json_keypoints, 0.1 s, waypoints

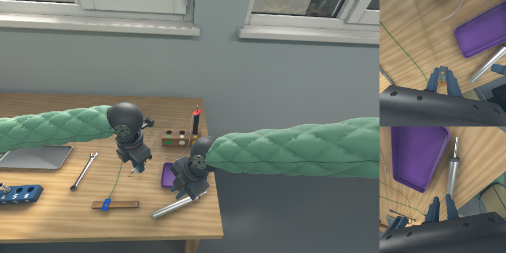R 537 -229 73, 2 36 -93, -81 -54 -23, 17. L 622 -102 101, 1 -1 -100, -73 -69 0, 20. Camera 270 -216 605, 73 -10 -68, -10 -99 5
{"right": {"points": [534.4, -272.0, 184.8, 552.0, -219.1, 77.1, 522.4, -238.9, 68.7]}, "left": {"points": [621.7, -101.5, 220.8, 608.0, -116.0, 100.9, 636.8, -88.8, 100.8]}}

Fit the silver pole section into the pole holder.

{"right": {"points": [541.1, -284.5, 171.5, 565.5, -219.3, 66.3, 496.1, -253.3, 57.9]}, "left": {"points": [622.7, -102.8, 220.6, 615.2, -109.7, 100.7, 629.9, -95.6, 100.6]}}
